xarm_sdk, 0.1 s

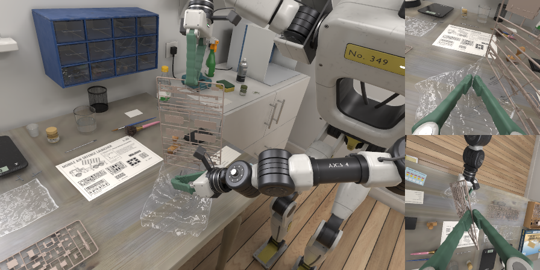R 585 -324 370, 32 28 -90, 85 34 41, 0. L 634 -295 64, 9 -80 -59, -99 -12 1, 1. Camera 1053 112 630, -65 -52 -55, -68 72 12
right.set_servo_cartesian([584.8, -323.7, 370.2, 155.7, -7.2, 115.2])
right.set_gripper_position(0)
left.set_servo_cartesian([633.9, -294.7, 64.1, 179.5, -54.1, -82.6])
left.set_gripper_position(9)

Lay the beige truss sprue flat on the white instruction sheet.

right.set_servo_cartesian([584.7, -323.4, 370.6, 155.7, -7.2, 115.2])
left.set_servo_cartesian([633.9, -294.6, 64.2, 179.5, -54.1, -82.6])
left.set_gripper_position(0)
